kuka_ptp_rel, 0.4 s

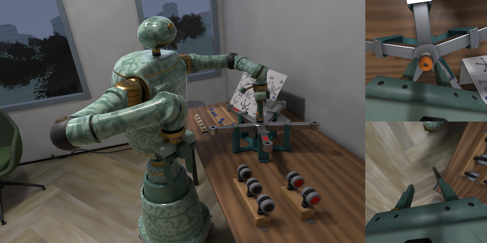R joints 85 89 -67 118 -128 122 -168, 370 -442 300, 0 0 -100, 42 91 0, 63. L joints 87 52 -84 107 116 -108 105, 478 249 200, 1 0 -100, -27 96 0, 43. Torso joints 300. Base. Camera 684 -954 737, -44 80 -41, 90 42 -13

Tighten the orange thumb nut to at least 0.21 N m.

L: PTP_REL {A1 3.83, A2 0.23, A3 -5.07, A4 0.08, A5 -0.26, A6 3.95, A7 45.02}
